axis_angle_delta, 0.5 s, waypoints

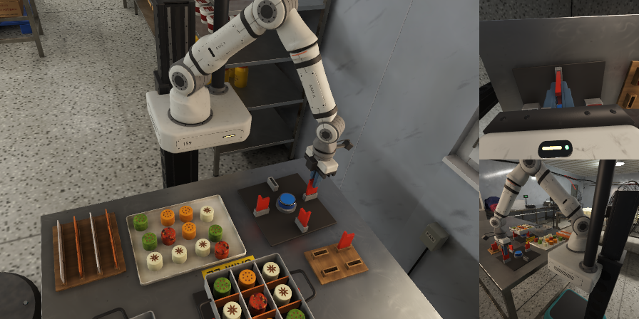R 457 314 86, 1 1 -100, 100 7 1, 8. Base. Camera 1141 -291 933, -67 32 -67, 36 93 8

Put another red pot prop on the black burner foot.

position: 0.0 0.0 -2.4; gripper: 0.0
base: 0.0 0.0 0.0
